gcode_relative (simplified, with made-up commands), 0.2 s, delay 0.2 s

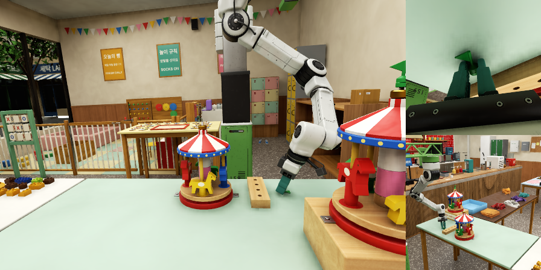R 564 152 18, -16 -32 -93, 90 -44 0, 17. Base. Camera 1335 -18 382, -97 -14 -20, -13 99 -5

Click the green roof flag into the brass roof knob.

G91 G1 X0.1 Y0.1 Z11.6 A0.0 B0.0 C0.0 S0.0
